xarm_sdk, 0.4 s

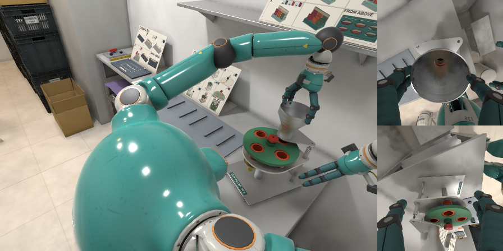R 470 -162 251, 4 43 -90, -99 12 1, 126, tips 0 -75 146, 12 74 147, -12 74 147. L 532 30 353, 0 0 -100, -29 -96 0, 103, tips 0 61 146, 12 -58 147, -12 -59 147. Base. Camera -113 -316 748, 40 68 -62, 88 -48 4
right.set_servo_cartesian([469.8, -162.0, 251.3, 179.4, 25.6, -97.2])
right.set_gripper_position(850)
right.move_thumb(0.0, -74.9, 145.5)
right.move_index(11.5, 73.8, 146.6)
right.move_middle(-11.5, 73.6, 146.7)
left.set_servo_cartesian([531.9, 29.7, 353.1, -179.8, 0.2, -16.8])
left.set_gripper_position(692)
left.move_thumb(0.0, 61.1, 145.6)
left.move_index(11.5, -58.1, 147.2)
left.move_middle(-11.5, -59.3, 146.9)
base.move(0.0, 0.0, 0.0)

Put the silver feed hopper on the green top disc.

right.set_servo_cartesian([469.7, -162.0, 251.4, 179.4, 25.6, -97.2])
right.move_thumb(0.0, -74.8, 145.5)
right.move_index(11.5, 73.0, 146.5)
right.move_middle(-11.5, 73.5, 146.8)
left.set_servo_cartesian([531.5, 28.6, 351.3, -180.2, -0.1, -17.0])
left.set_gripper_position(595)
left.move_thumb(0.0, 21.8, 143.1)
left.move_index(11.5, -27.0, 146.3)
left.move_middle(-11.5, -26.2, 146.0)
base.move(0.0, -0.1, 0.0)
